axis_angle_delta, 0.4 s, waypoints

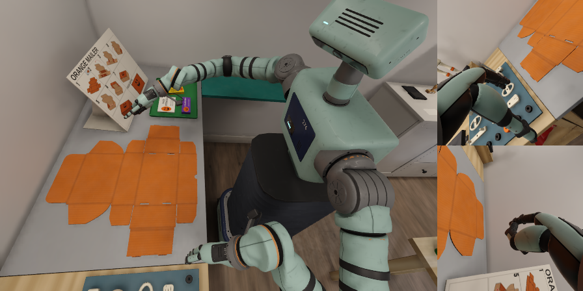R 654 -182 931, 60 -5 -80, 55 75 36, 0, tips 27 65 79, 24 92 102, 5 34 54. L 389 323 912, 0 0 -100, -100 0 0, 81, tips 13 10 103, 18 -89 104, 3 -90 105. Base. Camera 454 410 1486, -16 -61 -78, -99 7 14

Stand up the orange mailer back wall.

right position: -4.1 -4.2 -5.6; rotation: 0.47 0.78 -0.41 29.4; thumb: 0.1 0.0 0.0; index: 0.0 0.0 0.0; middle: 0.0 0.0 0.0
left position: 0.0 0.0 0.0
base: 0.0 0.0 0.0
